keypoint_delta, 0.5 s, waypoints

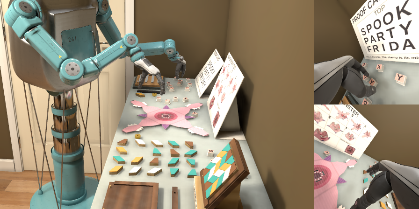R -13 535 1483, 0 100 0, 87 0 -50, 96, tips 15 -12 123, 21 106 124, 4 106 125. L 156 661 2074, 0 100 1, -58 0 -81, 20, tips 15 -22 125, 15 -71 126, 6 -44 74. Base. Camera 733, 1 38 93, 100 -3 0

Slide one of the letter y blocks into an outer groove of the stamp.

R500500500 L498509521479500524520501470t500501500i500500500m500500500 B500500500
